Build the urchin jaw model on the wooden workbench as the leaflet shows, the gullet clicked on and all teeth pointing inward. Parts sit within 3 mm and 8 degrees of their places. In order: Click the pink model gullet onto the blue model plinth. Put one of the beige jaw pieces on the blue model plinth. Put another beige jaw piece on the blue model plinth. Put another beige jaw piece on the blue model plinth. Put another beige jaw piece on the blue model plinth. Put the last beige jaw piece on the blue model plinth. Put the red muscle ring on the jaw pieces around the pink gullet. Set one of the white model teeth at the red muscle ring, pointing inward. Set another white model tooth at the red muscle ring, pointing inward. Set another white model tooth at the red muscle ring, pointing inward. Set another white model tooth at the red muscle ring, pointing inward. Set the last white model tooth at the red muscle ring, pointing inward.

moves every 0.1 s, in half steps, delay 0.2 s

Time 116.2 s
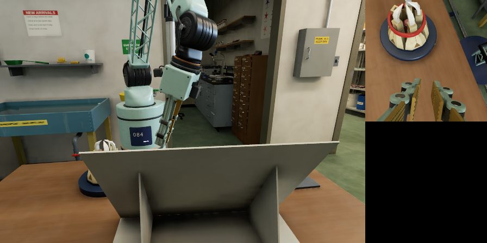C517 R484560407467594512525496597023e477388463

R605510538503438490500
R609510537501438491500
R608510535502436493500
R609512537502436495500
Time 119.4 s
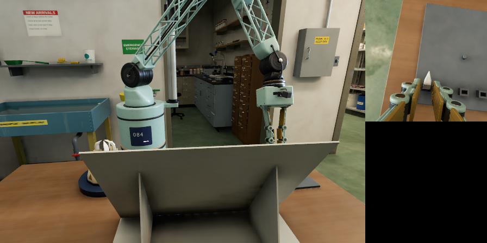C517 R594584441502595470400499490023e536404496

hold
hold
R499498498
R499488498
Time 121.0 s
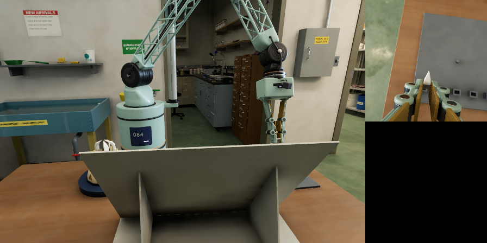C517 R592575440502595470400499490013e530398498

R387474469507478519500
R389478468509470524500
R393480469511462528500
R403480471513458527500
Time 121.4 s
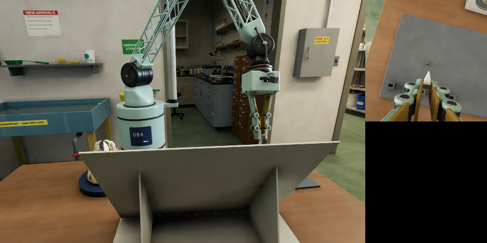C517 R571568434499596473402493480013e517390494

R406482474515458526500
R408482474518456523500
R410482473518456519500
R410482473519458516500
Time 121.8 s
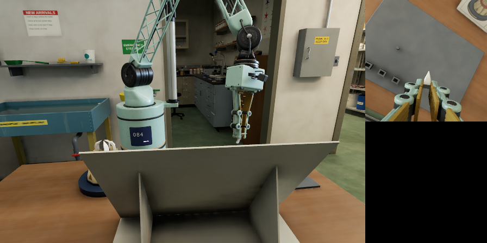C517 R549564427489597480416480449013e505386489

R408482474521458515500
R410482473520456514500
R410482473521458509500
R410482473522458506500
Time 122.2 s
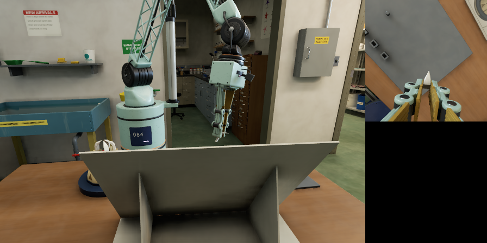C517 R528560422484598490440482422013e494383483

R410482473523458504500
R411482475522460500500
R409482476521460498500
R408482474519460495500
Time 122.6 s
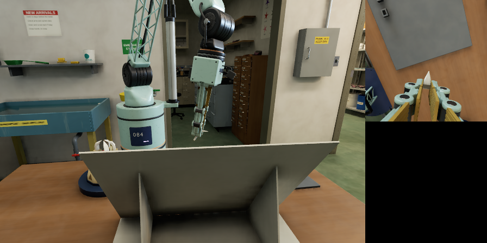C517 R508556416483599500470495405013e481381477

R410482473519460493500
R410480473517460489500
R410482473515460488500
R409482476514460486500
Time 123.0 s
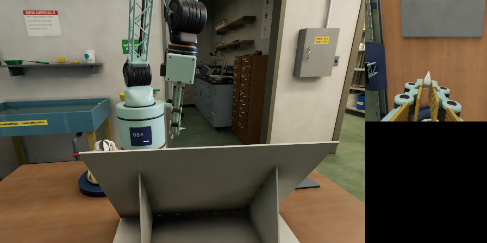C517 R488552410488599511501511401013e467379472

R411482475511460483500
R410482473510460481500
R410482473507460480500
R410484473504460477500
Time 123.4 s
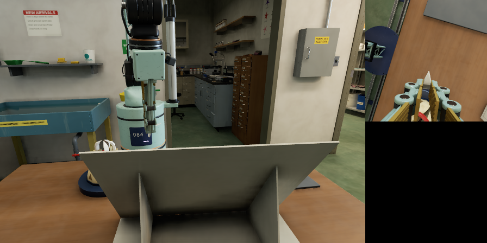C517 R468547405496598518534518408013e452379468

R408482474501462476500
R401482472498464477500
R396486470494468479500
R396504470495476481500
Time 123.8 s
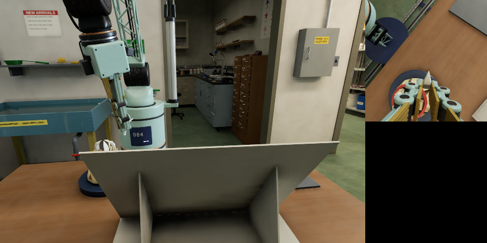C517 R448543399509597522563512423013e436379465

R408530474499484486500
R447558486505490491500
R490572502509494496500
R511560511507496502500
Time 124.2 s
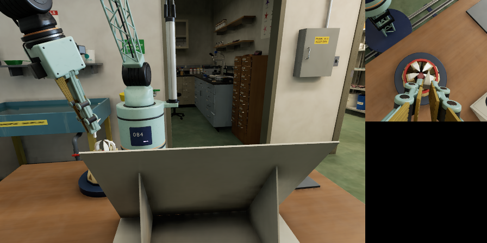C517 R425544392521595523577498437013e419383459

R513536512
R508514510
hold
hold
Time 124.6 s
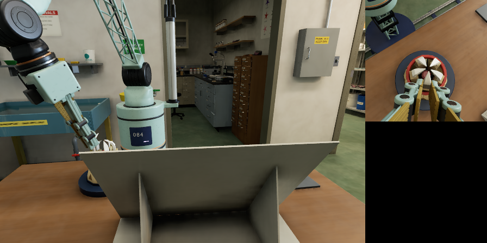C517 R425556394522593529579500439013e418391449

R500508500
R500518500
R500522500
R500520500
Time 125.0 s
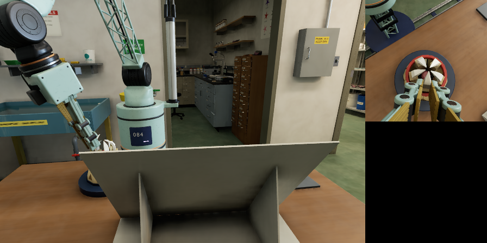C517 R425557394522594528579500439013e418391449

R500518500499500498500
R500516500
hold
R500502500
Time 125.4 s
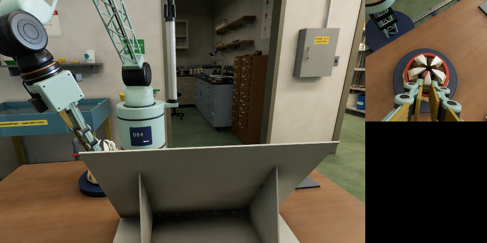C517 R425562394522593528579500439013e417393446

hold
hold
R500502500502500499514
R500502500502500499510
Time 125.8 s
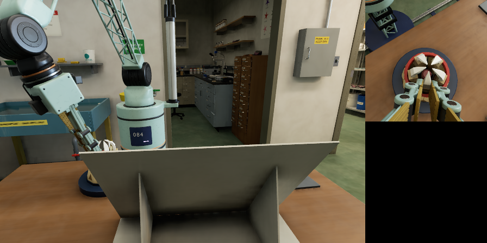C517 R425563394523593528579499439013e417394446

hold
hold
R497492497
R493478494
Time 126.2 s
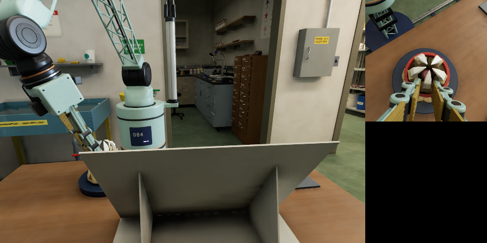C517 R425563394523593529579499439023e417395445

R492460490
R490448485
R487438484500500500517
R488428485
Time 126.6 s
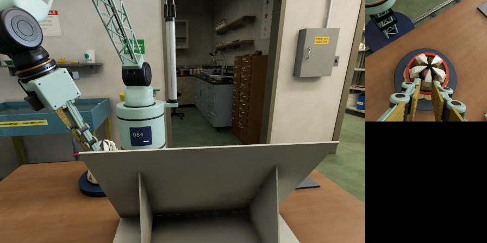C517 R424558393523593529579499439023e416393448

R490426487500500500538
R491430488
R492442490502500499521
R494460491
